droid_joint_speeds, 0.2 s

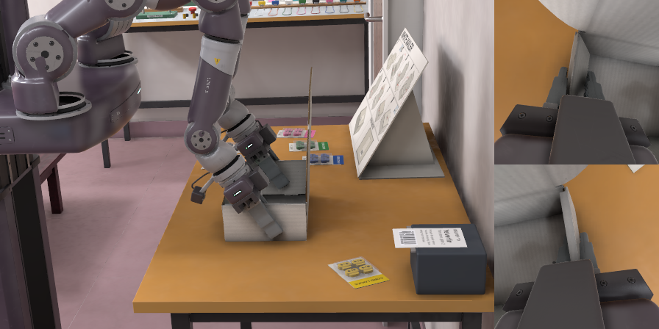R joints -17 56 22 117 13 -48 6, 433 -116 27, 55 0 -83, 0 -100 0, 13. L joints -18 54 21 119 13 -47 6, 436 105 45, 56 -1 -83, 0 -100 1, 30. Torso joints 776. Base. Camera 550 -1542 652, -11 94 -33, 99 9 -5

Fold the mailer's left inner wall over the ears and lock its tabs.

[0.00, 0.00, 0.00, 0.00, 0.00, 0.00, 0.00, 0.92, -0.01, 0.04, 0.01, -0.03, 0.03, -0.04, -0.01, 0.69, 0.001, 0.000, 0.000, 0.00]
